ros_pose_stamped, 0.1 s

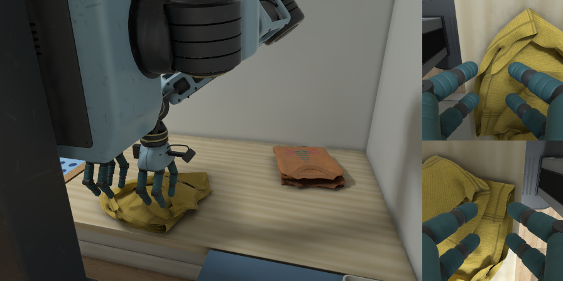R 216 -71 81, 0 0 -100, -100 2 0, 27, tips 19 -22 131, 19 22 131, -19 22 131, -19 -22 131. L 219 64 81, 1 0 -100, 100 -2 1, 28, tips 18 23 131, 19 -22 131, -19 -22 131, -19 22 131. Base. Camera -332 -365 465, 89 27 -38, 28 -96 -2
right_pose: {position: {x: 0.2159, y: -0.0713, z: 0.0809}, orientation: {x: 0.701, y: -0.713, z: -0.001, w: 0.000}}
right_gripper: {position: 0.0273}
right_thumb: {thumb_x: 0.0187, thumb_y: -0.0216, thumb_z: 0.1308}
right_index: {index_x: 0.0186, index_y: 0.0220, index_z: 0.1309}
right_middle: {middle_x: -0.0186, middle_y: 0.0215, middle_z: 0.1310}
right_ring: {ring_x: -0.0186, ring_y: -0.0215, ring_z: 0.1311}
left_pose: {position: {x: 0.2187, y: 0.0645, z: 0.0813}, orientation: {x: 0.713, y: 0.702, z: 0.002, w: 0.003}}
left_gripper: {position: 0.0282}
left_thumb: {thumb_x: 0.0184, thumb_y: 0.0225, thumb_z: 0.1308}
left_index: {index_x: 0.0186, index_y: -0.0219, index_z: 0.1309}
left_middle: {middle_x: -0.0186, middle_y: -0.0222, middle_z: 0.1309}
left_ring: {ring_x: -0.0186, ring_y: 0.0220, ring_z: 0.1308}
base: {forward: 0.0000, left: 0.0000, turn_left: 0.000}

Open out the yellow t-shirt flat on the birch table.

right_pose: {position: {x: 0.2195, y: -0.0739, z: 0.0811}, orientation: {x: 0.720, y: -0.694, z: -0.001, w: 0.001}}
right_gripper: {position: 0.0199}
right_thumb: {thumb_x: 0.0187, thumb_y: -0.0188, thumb_z: 0.1308}
right_index: {index_x: 0.0186, index_y: 0.0187, index_z: 0.1309}
right_middle: {middle_x: -0.0186, middle_y: 0.0182, middle_z: 0.1310}
right_ring: {ring_x: -0.0186, ring_y: -0.0177, ring_z: 0.1311}
left_pose: {position: {x: 0.2302, y: 0.0587, z: 0.0846}, orientation: {x: 0.728, y: 0.685, z: 0.001, w: 0.003}}
left_gripper: {position: 0.0204}
left_thumb: {thumb_x: 0.0184, thumb_y: 0.0205, thumb_z: 0.1303}
left_index: {index_x: 0.0186, index_y: -0.0179, index_z: 0.1299}
left_middle: {middle_x: -0.0186, middle_y: -0.0182, middle_z: 0.1300}
left_ring: {ring_x: -0.0186, ring_y: 0.0185, ring_z: 0.1299}
base: {forward: 0.0001, left: 0.0000, turn_left: 0.000}
